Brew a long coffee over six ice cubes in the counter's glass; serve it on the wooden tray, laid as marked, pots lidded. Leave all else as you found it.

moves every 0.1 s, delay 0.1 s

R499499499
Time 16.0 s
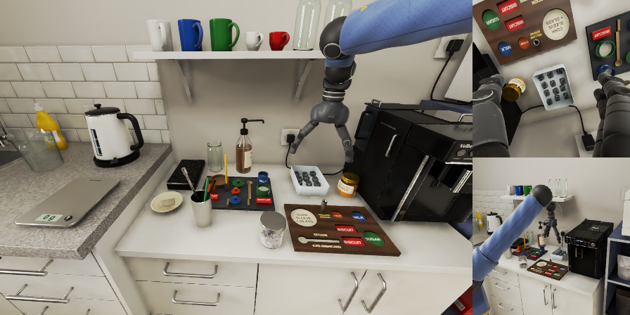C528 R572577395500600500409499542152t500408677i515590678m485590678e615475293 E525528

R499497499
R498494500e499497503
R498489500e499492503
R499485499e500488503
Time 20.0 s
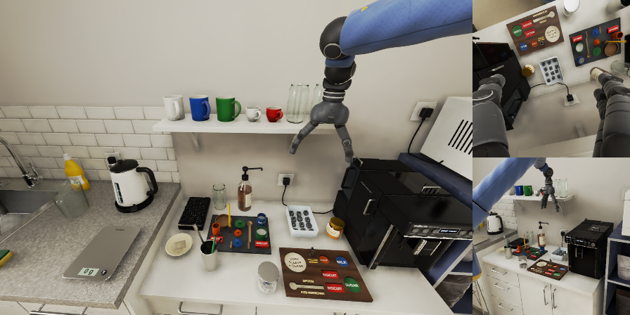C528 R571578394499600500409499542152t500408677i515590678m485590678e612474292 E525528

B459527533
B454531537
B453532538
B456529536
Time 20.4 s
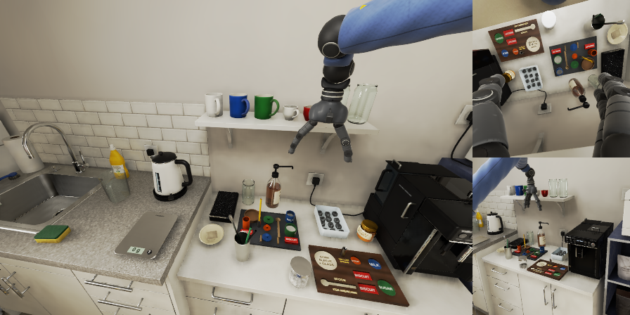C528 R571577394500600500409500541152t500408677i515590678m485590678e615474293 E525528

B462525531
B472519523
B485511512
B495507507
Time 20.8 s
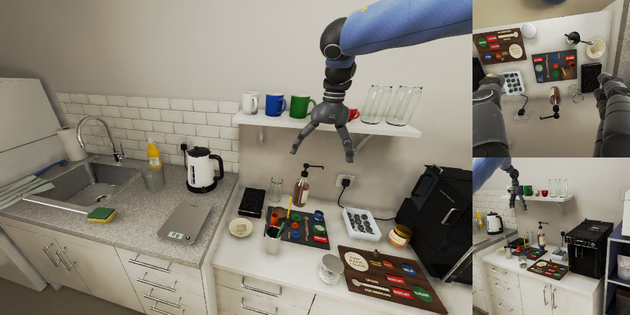C528 R573577395500600500409500542152t500408677i515590678m485590678e617475294 E525528

B500516514
B501531527
B500544537
B500552543
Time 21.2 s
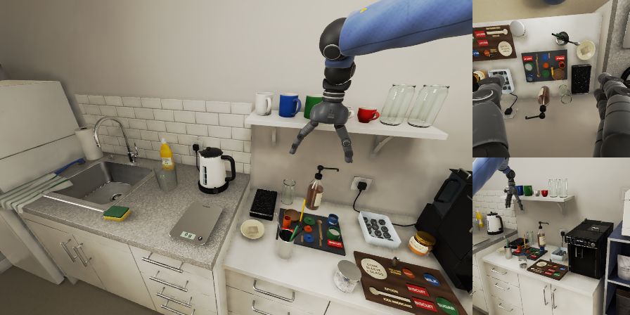C528 R570578396498600500409498542152t500408677i515590678m485590678e610475295 E525528

B500552543
B500547540
B500536532
B500520518
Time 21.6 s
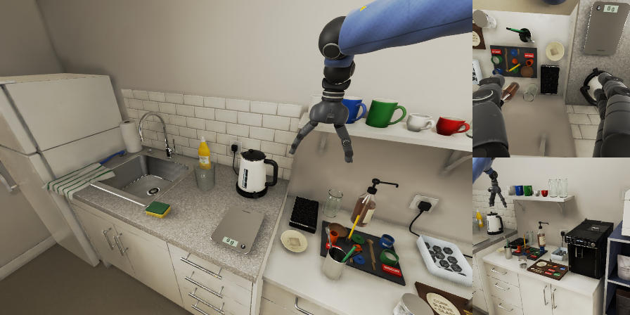C529 R573577394500600500409500542152t500408677i515590678m485590678e617474291 E525528

hold
hold
hold
hold
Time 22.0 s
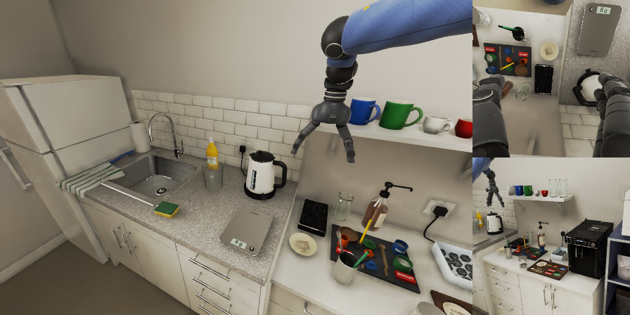C528 R572577395499600500409499542152t500408677i515590678m485590678e614475293 E525528

hold
hold
hold
hold
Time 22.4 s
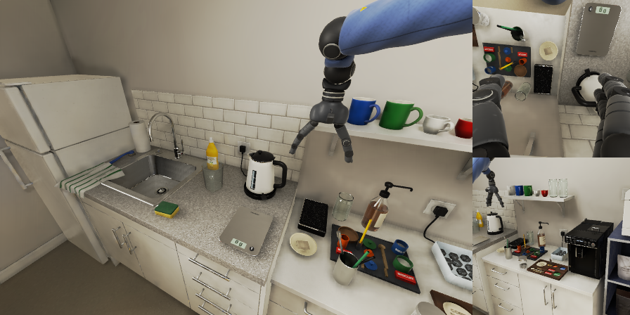C528 R572578395500600500409500541152t500408677i515590678m485590678e615475293 E525528

E498500
E484504
R497499500 E456512
E422521
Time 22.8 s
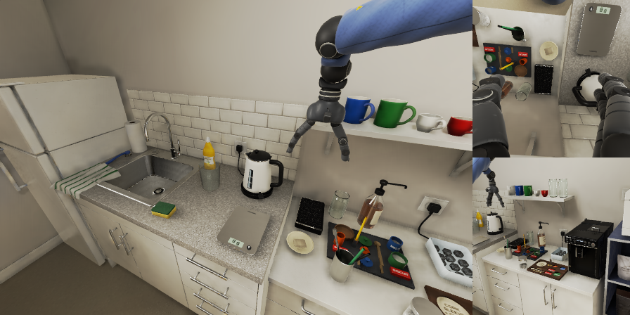C529 R561577399499600500407499536152t500408677i515590678m485590678e610474300 E521529

E391529
E370534
E360536
E365535
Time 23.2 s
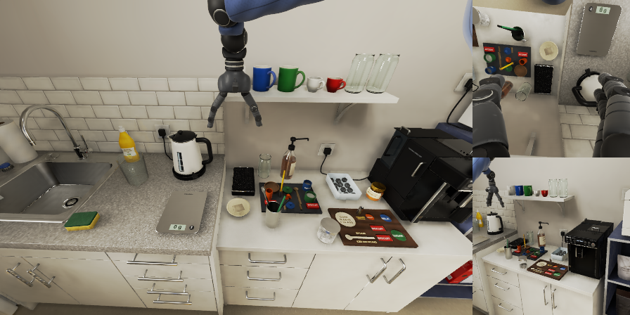C537 R468574407499600500401499485152t500408677i515590678m485590678e559471345 E492537

E382531
E412523
E448514
hold
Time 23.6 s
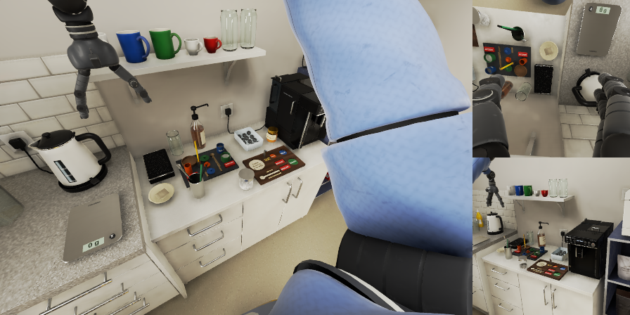C543 R395571378500600500416499445152t500408677i515590678m485590678e504468360 E467543

hold
hold
hold
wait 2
R498509502501500500500t500505500i500495500m500495500
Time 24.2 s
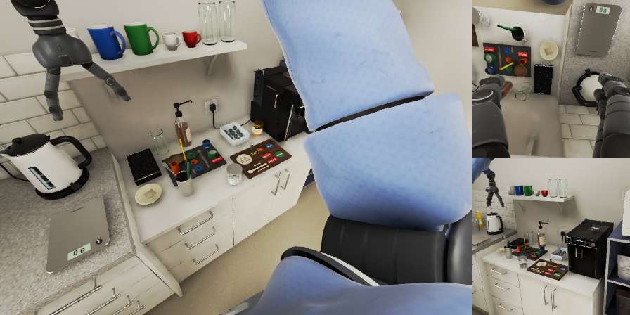C544 R390571375500600500418499443152t500408677i515590678m485590678e500468360 E466544

R496522508503500500500
R494536514505500501500t500504500i500496500m500496500
R493544518506500502500t500506502i500496501m500496501e491522514
R495550521508501502500t500501500i500499500m500499500e490524514
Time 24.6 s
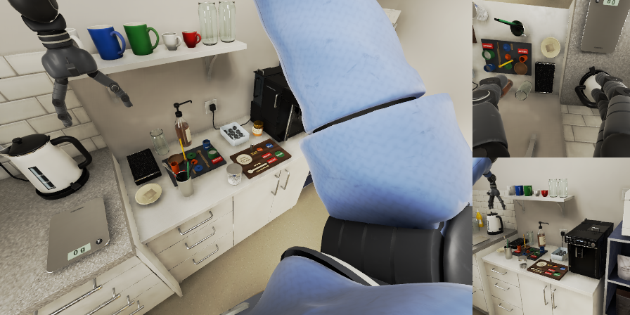C544 R388583380499600505418502443149t500413677i515585678m485585678e496475364 E466544

R497552522509501502500t500505501i500496501m500496501e491526515
R501553523509501502500t500497499i500501499m500501499e492528517
R503552524508500502500t500498499e493528517
R504552525507500502500e493530516
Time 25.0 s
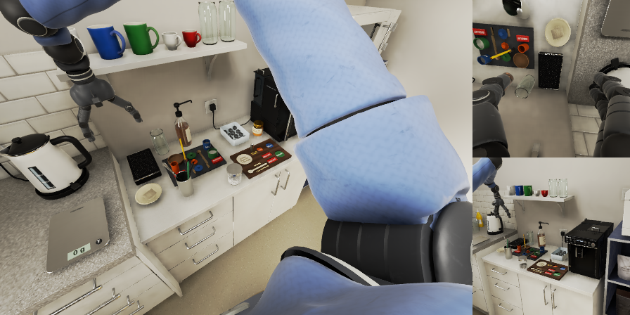C544 R387606391497599516417507445145t500416678i515583679m485583679e493485370 E466544

R504553526506501501500e492532516
R502553526505501501500e489534515
R498552525504500501500e486536513
R493553523503500500500e481540510
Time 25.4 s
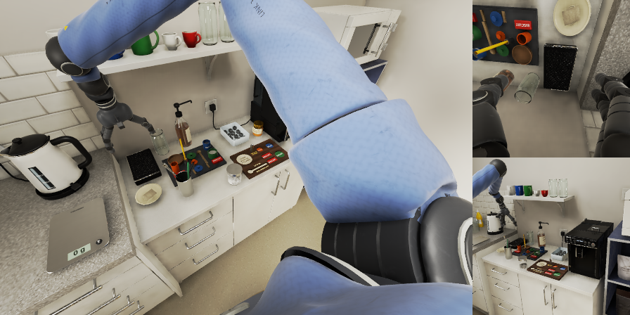C544 R388630403496597523416510446148t500414677i515584678m485584678e488499376 E466544

R488553523503501500500e476543507
R481551521e471544503
R476550518501500500500e469549501
R473547515500500500500e472561504
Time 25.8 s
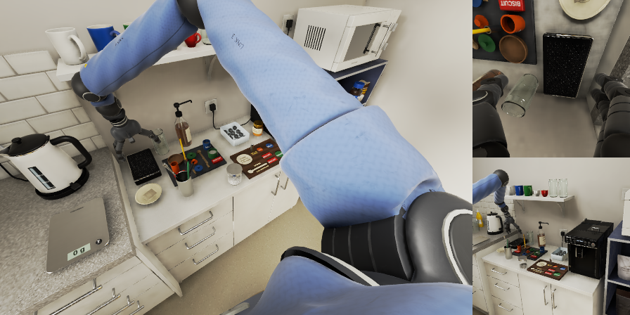C544 R382653413498597525416512447148t500414677i515584678m485584678e476517377 E466544

R474542512500500500500e479567506
R482534508500501500500e483553502
R489525504
R494510500
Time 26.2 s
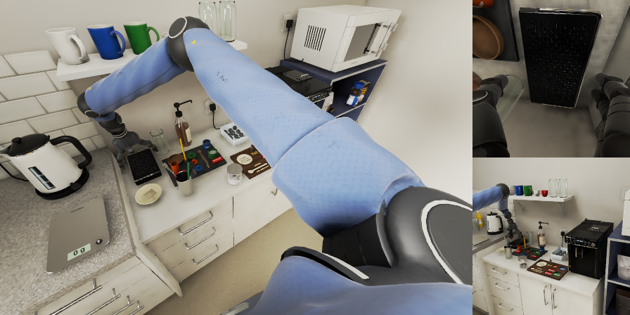C544 R373670418499597524416512448148t500414677i515584678m485584678e469537377 E466544

R499502498
R500498499500500500500
hold
hold
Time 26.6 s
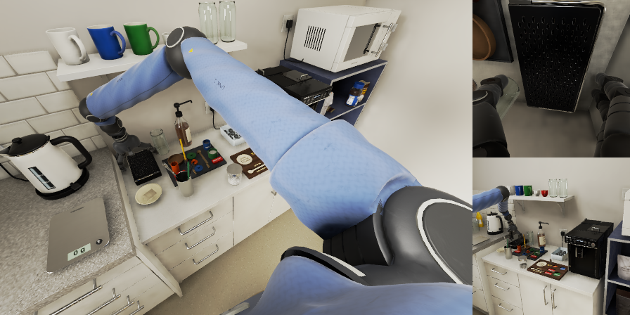C544 R372672418499597524416512448148t500414677i515584678m485584678e468539378 E466544

hold
hold
R500497498
R500496497
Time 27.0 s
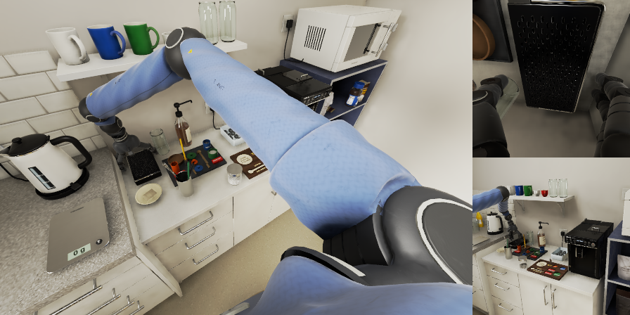C544 R372672418499597524416512448148t500414677i515584678m485584678e468538377 E466544

hold
hold
hold
R502508501496500497500e492522498
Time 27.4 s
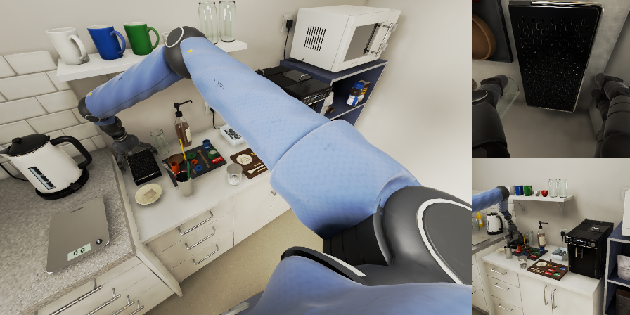C544 R372672418499597524416512448148t500414677i515584678m485584678e469538378 E466544

R504517503491500494500e486536495
R503524502488500493500e474542486
R500522500489500493500
R498513498494500495500
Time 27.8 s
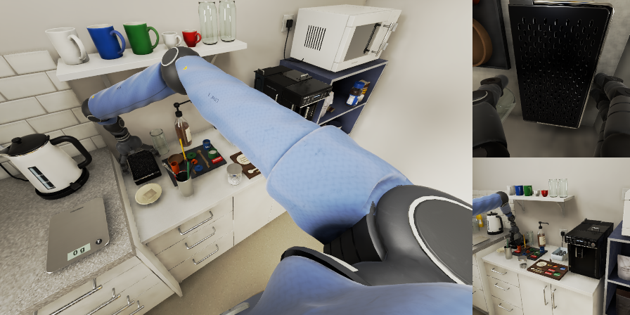C544 R374681419508599508417512446148t500414677i515584678m485584678e460552373 E466544

hold
R502500498500500499500
hold
R500499499
